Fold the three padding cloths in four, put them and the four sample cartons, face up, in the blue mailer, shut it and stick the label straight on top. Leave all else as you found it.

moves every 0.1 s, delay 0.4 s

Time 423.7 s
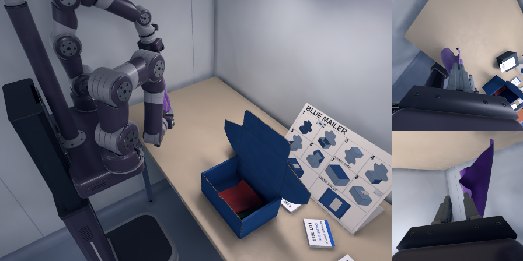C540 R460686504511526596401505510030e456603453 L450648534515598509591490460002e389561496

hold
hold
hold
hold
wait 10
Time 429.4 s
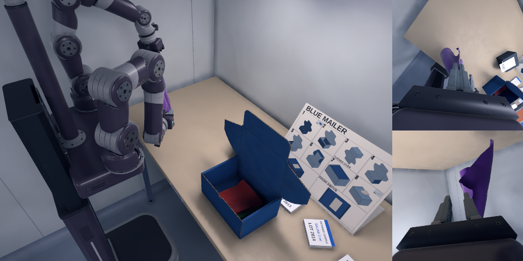C540 R460686504511526596401505510030e456603453 L450648534515598509591490460002e389561496

hold
hold
hold
hold
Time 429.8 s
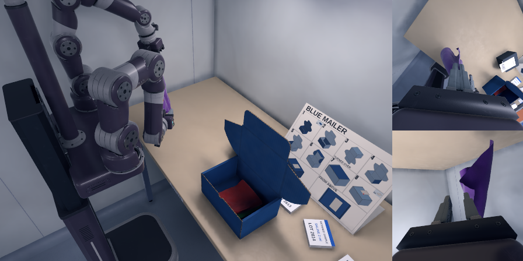C540 R460686504511526596401505510030e456603453 L450648534515598509591490460002e389561496

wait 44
L498499500500499500500
L498499500501496500500
L498500500501495500500
L497500501500496500500
L497499501500496500500
L498499500500495501500
L498500500500495501500
L498500500500495500500e500497501
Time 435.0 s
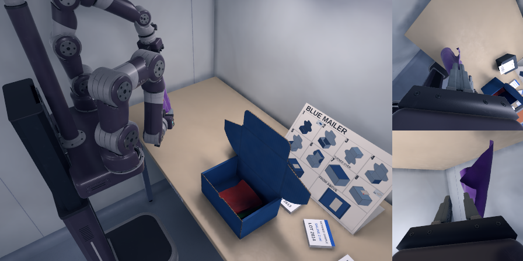C540 R460686504511526596401505510030e456603453 L449648534515598511593490464002e388561496

L497499500500495500500e499497500
L497500500500495500500e499499500
L498500500500495500500e498500500
L498499500500495500500e498500500
